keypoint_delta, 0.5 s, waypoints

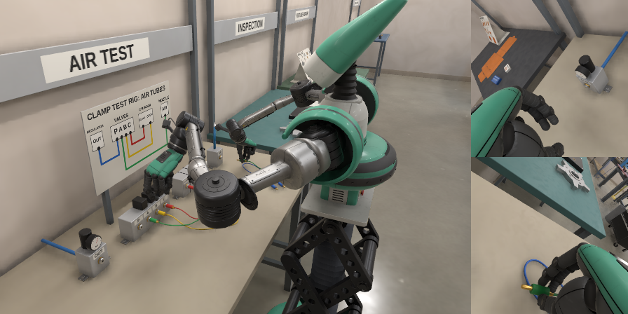R 51 739 1502, 0 100 0, 60 0 80, 6, tips 15 35 124, 24 57 126, 6 56 125, -10 43 56, -22 42 51. L -212 544 876, 0 100 0, 75 0 66, 24, tips 15 -27 124, 24 -66 125, 6 -66 125, -10 -41 66, -21 -39 60. Base. Camera 798, 1 44 90, 100 -1 0

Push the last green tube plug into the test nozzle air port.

R487507505502500507495500497t501510497i498492498m499495498r499500500l500500500 L499500500505500502498501496t500501500i500500500m500500500r500500499l500500500 B500500500
